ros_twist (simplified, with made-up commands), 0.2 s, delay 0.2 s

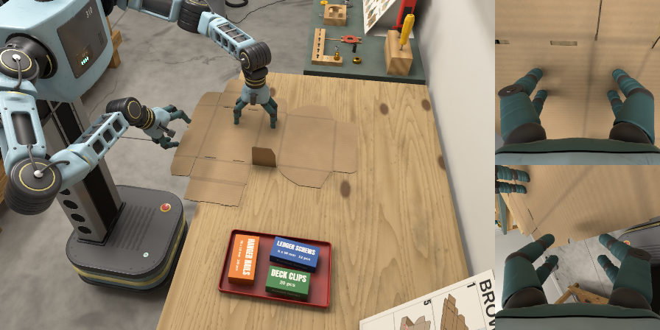R 337 -28 874, 33 58 -74, -36 -65 -67, 62, tips 19 -40 131, 19 38 131, -19 40 131, -19 -39 131. L 559 73 866, 0 0 -100, 100 1 0, 98, tips 18 57 131, 19 -57 131, -19 -57 131, -19 57 131. Base. Camera 735 -869 1675, -15 67 -73, 98 19 -2

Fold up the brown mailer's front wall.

right_twist: {linear: {x: 0.062, y: 0.016, z: -0.041}, angular: {x: 0.00, y: 0.00, z: 0.00}}
right_gripper: {position: 0.064}
right_thumb: {thumb_x: 0.000, thumb_y: 0.000, thumb_z: 0.000}
right_index: {index_x: 0.000, index_y: 0.000, index_z: 0.000}
right_middle: {middle_x: 0.000, middle_y: 0.000, middle_z: 0.000}
right_ring: {ring_x: 0.000, ring_y: 0.000, ring_z: 0.000}
left_twist: {linear: {x: 0.000, y: 0.000, z: 0.000}, angular: {x: 0.00, y: 0.00, z: 0.00}}
left_gripper: {position: 0.099}
left_thumb: {thumb_x: 0.000, thumb_y: 0.000, thumb_z: 0.000}
left_index: {index_x: 0.000, index_y: 0.000, index_z: 0.000}
left_middle: {middle_x: 0.000, middle_y: 0.000, middle_z: 0.000}
left_ring: {ring_x: 0.000, ring_y: 0.000, ring_z: 0.000}
cmd_vel: {linear: {x: 0.000, y: 0.000}, angular: {z: 0.00}}
